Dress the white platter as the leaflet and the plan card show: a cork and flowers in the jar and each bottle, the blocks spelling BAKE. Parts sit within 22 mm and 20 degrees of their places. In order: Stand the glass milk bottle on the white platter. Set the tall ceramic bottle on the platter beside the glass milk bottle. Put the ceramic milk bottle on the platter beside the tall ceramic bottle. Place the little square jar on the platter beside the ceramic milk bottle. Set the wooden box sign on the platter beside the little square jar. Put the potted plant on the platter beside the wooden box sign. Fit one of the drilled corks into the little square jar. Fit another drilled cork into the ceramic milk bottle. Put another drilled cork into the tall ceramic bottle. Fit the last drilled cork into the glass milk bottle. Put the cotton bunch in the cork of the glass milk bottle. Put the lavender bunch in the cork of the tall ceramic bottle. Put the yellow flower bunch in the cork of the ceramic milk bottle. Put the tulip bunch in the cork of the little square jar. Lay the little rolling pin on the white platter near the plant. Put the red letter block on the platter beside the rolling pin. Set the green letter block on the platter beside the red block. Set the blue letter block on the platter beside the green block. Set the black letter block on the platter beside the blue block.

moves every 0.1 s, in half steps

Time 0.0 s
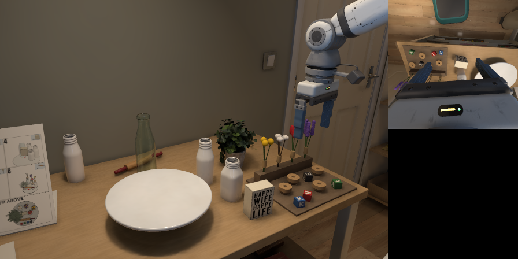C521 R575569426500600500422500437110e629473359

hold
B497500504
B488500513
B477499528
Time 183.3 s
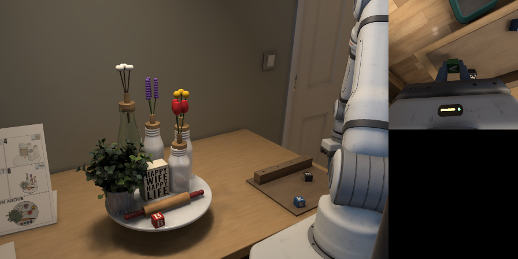C521 R619627475500600499402500478025e603490429

R414440467497464499500
R409448465497462499500
R405454462496462500500
R405458460496462500500
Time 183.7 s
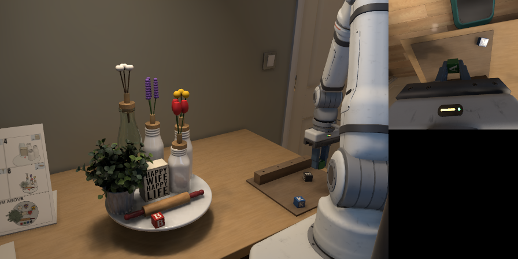C521 R600616468502600497412501452025e591482416

R404460459498462501500
R404462459498462501500
R403466457498462501500
R402468455498464501500
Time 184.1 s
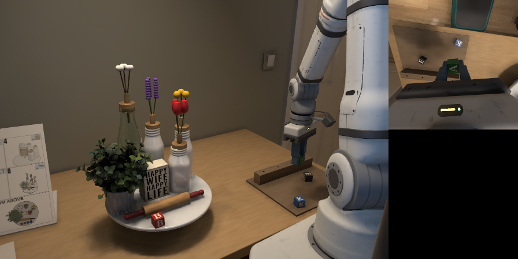C521 R579608459504600497429501429025e582477402

R404470454498464501500
R403472452498462501500
R403476452498462501500
R402478450499462503500
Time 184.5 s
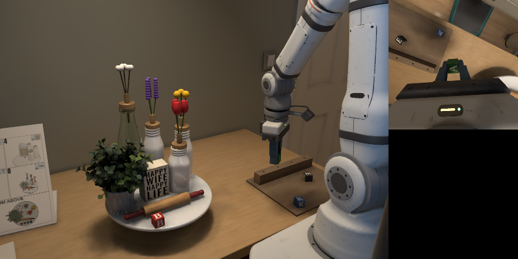C521 R559602448506600498451501413025e579475391

R401478449499462503500
R401480449499462503500
R401484449499462503500
R401488447499462503500
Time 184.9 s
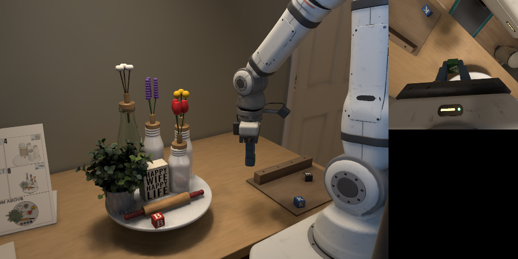C521 R538597437506600500478501402025e577474386

R400492445499462503500
R400496445497464503500
R402502444497464503500
R402508444497462503500
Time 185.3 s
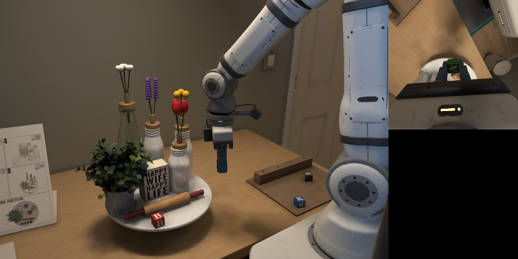C521 R517596425505600501505500400025e571475387

R403516443498462505500
R403526443498462505500
R409540447498462505500
R415556455497462503500
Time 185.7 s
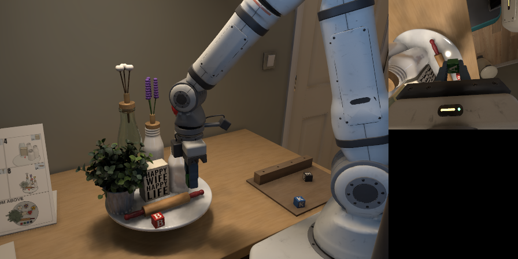C521 R497601413502600501534500406025e557478388

R432564467497468503500
R455562483497476503500
R477544493500484504500
R493520499
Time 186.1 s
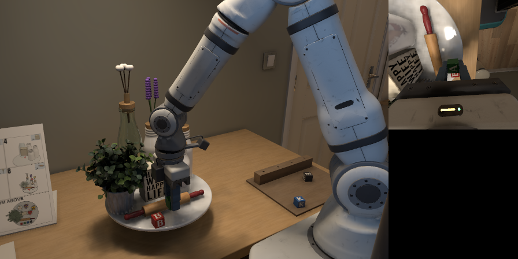C521 R487613409500600500551500414025e543483391

hold
R500500500
hold
hold
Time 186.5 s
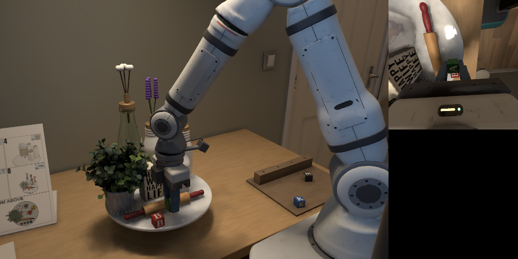C521 R487614409500600500551500414025e543483391

R500514500
R501526502
R501530502
R500526500
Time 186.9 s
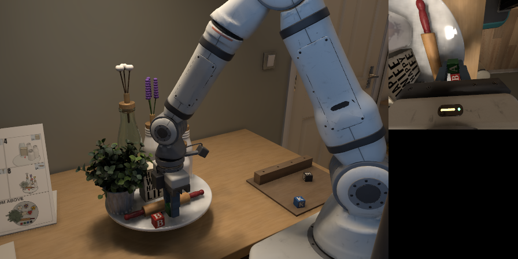C521 R487618409500600500551500414025e540485392

R502522499
R500518500
R500510500
hold
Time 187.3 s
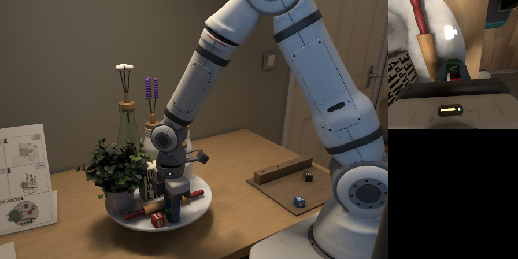C521 R487622409500600500551501414025e537487393

hold
R500502500498500501510
R500502500498500501506
hold
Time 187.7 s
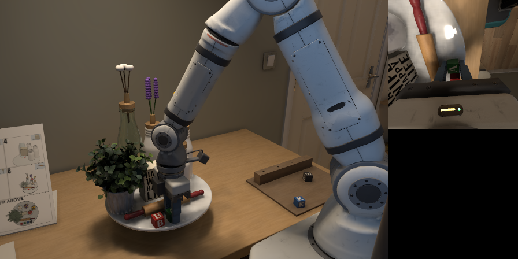C521 R487622409499600500551500414033e537487393

hold
R500486500
R500462500
R505444502499500503511
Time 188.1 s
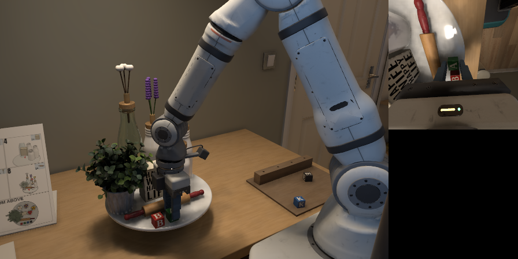C521 R487617409499600500551500414031e539485392

R514436507496502506500
R533438518492504510500
R557440533487506515500
R576446544488506517500
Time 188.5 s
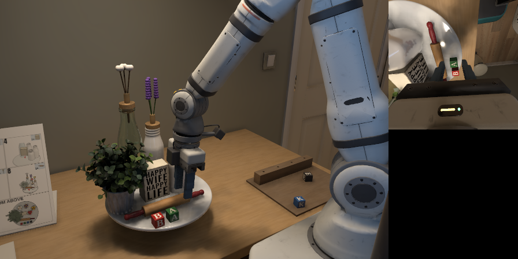C521 R496604414490599493548499413042e556479391

R584454549488506517500
R585462551490506516500
R586466553491506513500
R589472554492506510500
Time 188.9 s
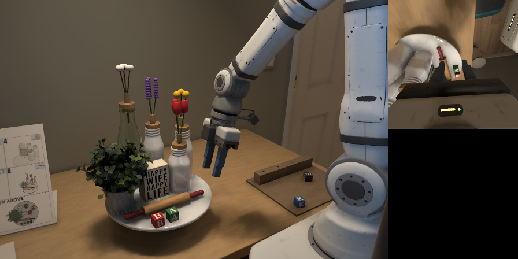C521 R514596425477596486545497411042e573475387

R591478553492506510500
R593486554493506510500
R597494552494506507500
R600504549494506505500
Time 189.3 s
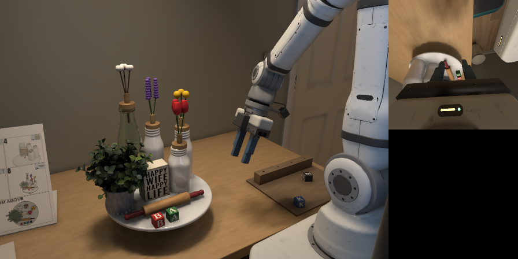C521 R534593436469593482541496409042e580474385

R598514545495506504500
R599526542496506502500
R598536536496506502500
R597546533497506499500
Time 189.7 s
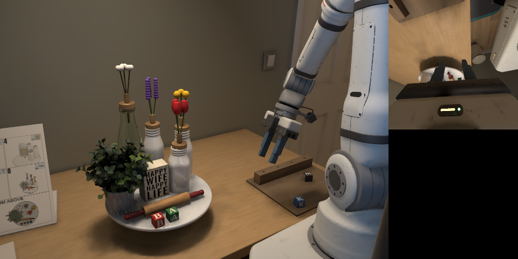C521 R555599445465592481537495407042e582475393

R597554528497508497500
R592560523498508496500
R589568521500506496500
R585576516499506494500
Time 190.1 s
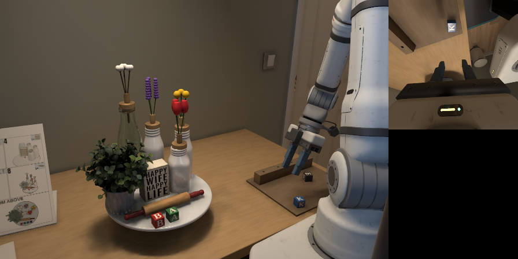C521 R575612449465592482532494405042e588479409

R578582512498508492500
R561580507498508492500
R536568501501504493500
R515546500501502493500
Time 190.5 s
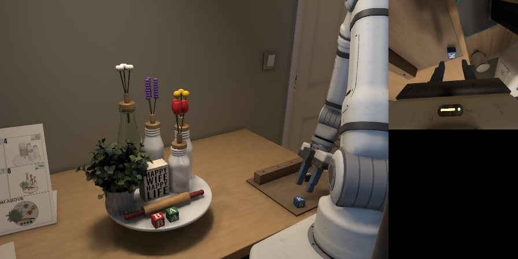C521 R585627451468593483527492404042e596486424

R504522498
R502506499
R502500499500500500500
hold
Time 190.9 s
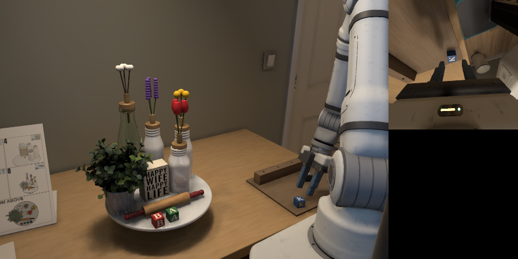C521 R586629451469594483527492404042e596488427

hold
R496516500500502500500
R491532500500504500500
R489542501
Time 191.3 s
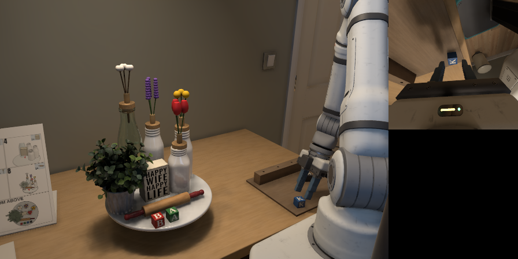C521 R585633451469594484525492403042e597490430

R490540498
R492532497
R494524496
hold
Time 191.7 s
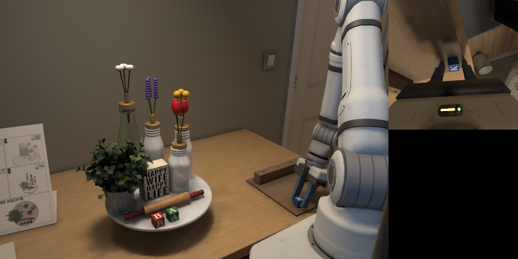C521 R583640450469594484525492404042e597494437

R499504498
hold
hold
R501498502500500500474
hold
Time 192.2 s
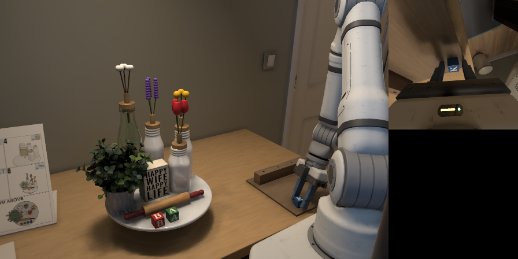C521 R583640450469594484525492404042e597495438

R500500500
hold
hold
hold
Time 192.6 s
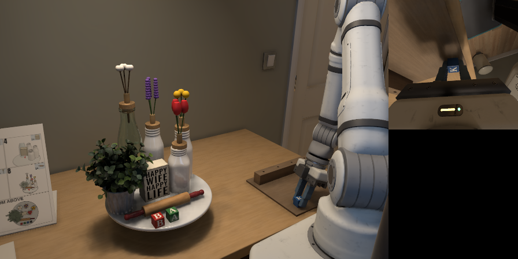C521 R583640450469594484525492403025e597495438

R500496500
R500480500
R498460501
R490440502502498495500
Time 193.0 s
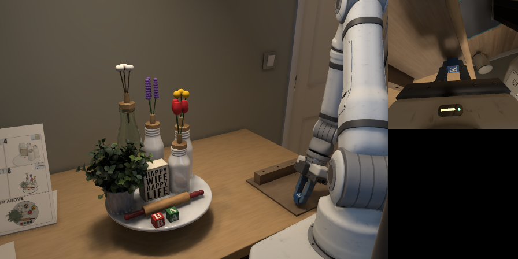C521 R583635450469594484525492403025e596492433

R478428506503496492500
R453430508504494489500
R431436508504492489500
R416448504502492490500
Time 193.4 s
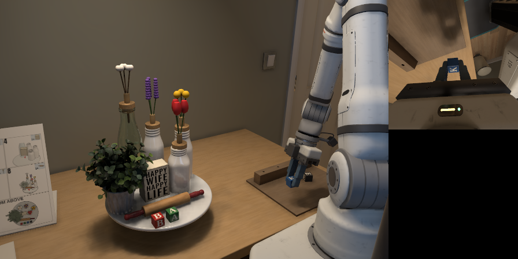C521 R574621452477596486528492404025e586482418

R409456498503492492500
R405462491505492496500
R404466483504492498500
R405468471502492499500
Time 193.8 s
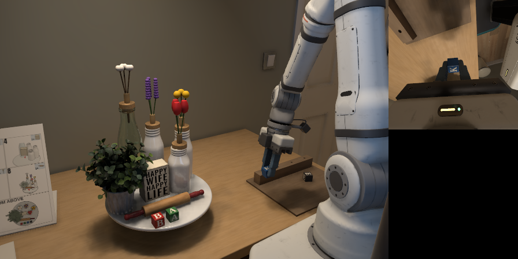C521 R554612450483598487534493406025e577478407

R406470464502492499500
R409470456503492501500
R413470450502492504500
R414474443500492504500
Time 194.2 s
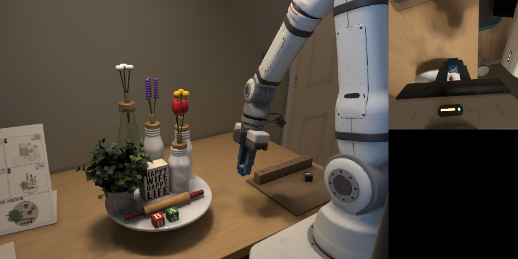C521 R534606441484598488539495408025e573476397

R415478440500492504500
R416482437499492507500
R417486435498492510500
R416496433498492510500
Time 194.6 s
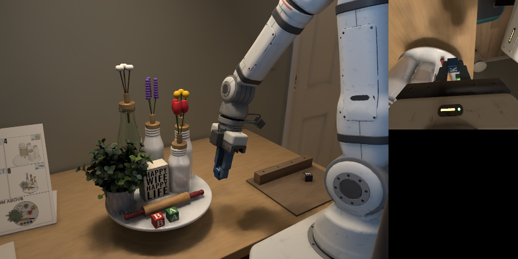C521 R516602427481597487545497411025e571475391

R413508436496492511500
R416528446495494513500
R423544456495494513500
R445550472497494512500
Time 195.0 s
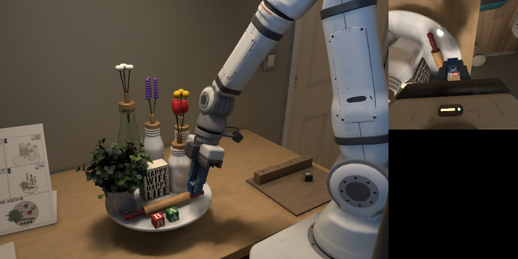C521 R499607415475595484550499413025e561477393

R470548487498496510500
R490530498
hold
hold
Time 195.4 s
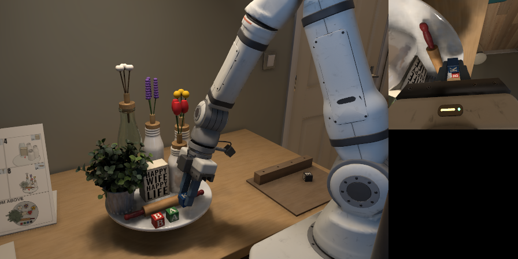C521 R495613414471594483551500414025e554480397

hold
R503514501501500497500
R505526502502500495500
R503530503502500495500
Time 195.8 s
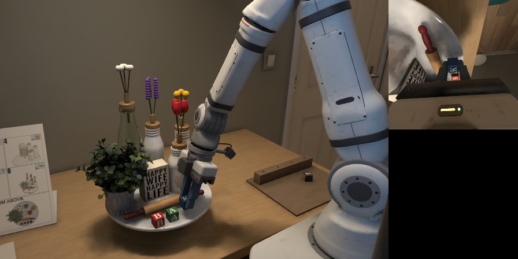C521 R495616414473595483551500414025e552481398

R503526503502500495500
R503522501
R503516501
R500510500
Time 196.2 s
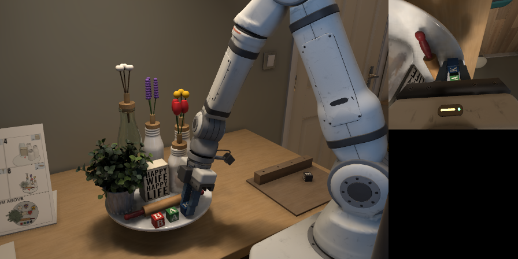C521 R496621414475596484551499414025e548483400

R500502500
hold
hold
R500502500500500500510
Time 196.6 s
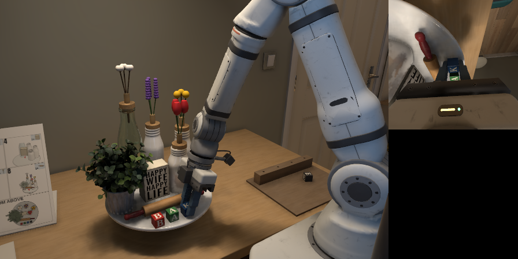C521 R496621414475595484551499414025e548483400

R500502500500500500506
hold
hold
R503486501
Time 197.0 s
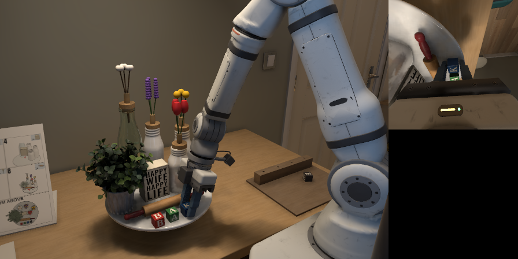C521 R496621414475595484551499414031e548483401

R506464504
R513446509502504499511
R521438517501510497500
R537440532502520495500
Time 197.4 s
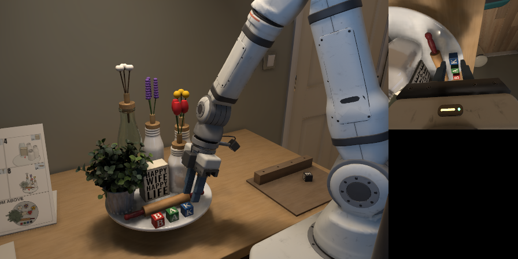C521 R499609417475596486547499412039e557479395

R557448553504528494500
R572460566504532494500
R581472571501534493500
R584482571500536491500
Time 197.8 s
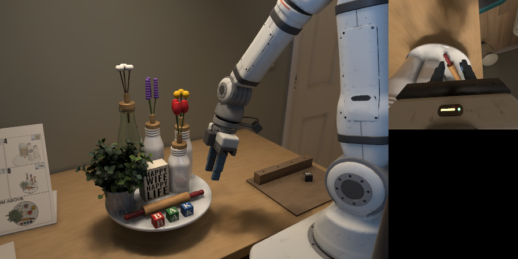C521 R515601431477597493524499403042e570475391

R587490570502538490500
R589494569503540492500
R593498567501540493500
R593500567500540491500
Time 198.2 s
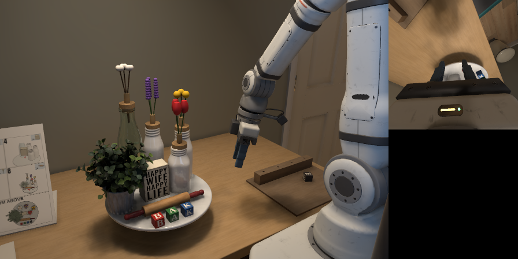C521 R534600445481598500495499400042e576475390

R594502565500542491500
R595506562500544491500
R596510559500546491500
R596512559498546492500
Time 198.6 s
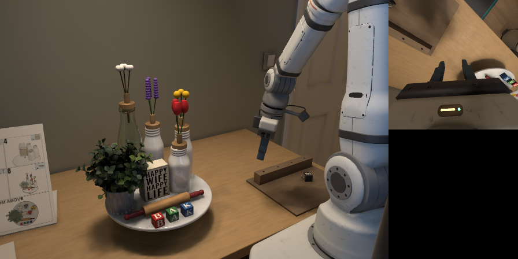C521 R555601458487599504463499407042e579475394

R597516557498548492500
R597520557497548493500
R597524557497550493500
R594530556497552493500
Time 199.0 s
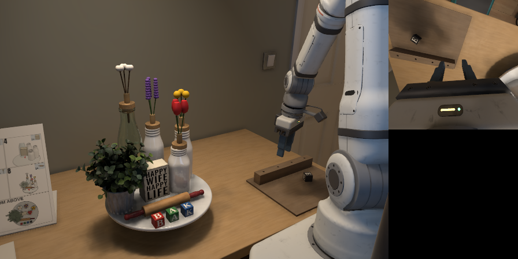C521 R575605470493600505432499427042e582477404

R591536555497552493500
R588542556496552495500
R585550555496554495500
R580558553496556495500
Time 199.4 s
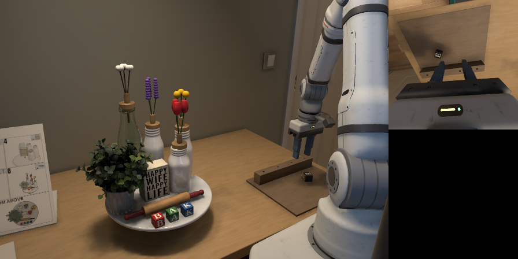C521 R594615482498600503409499458042e588483420

R571568549496558495500
R553568539497550497500
R533562524497538499500
R514544511497524499500
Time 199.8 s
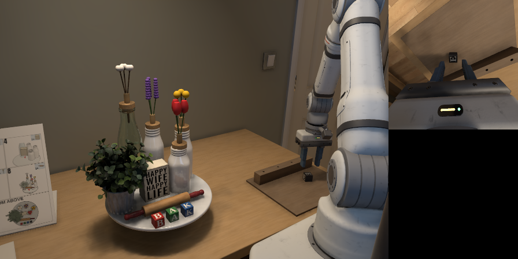C521 R604628489500600500400500490042e595493435

R503522503
R500506500
hold
hold
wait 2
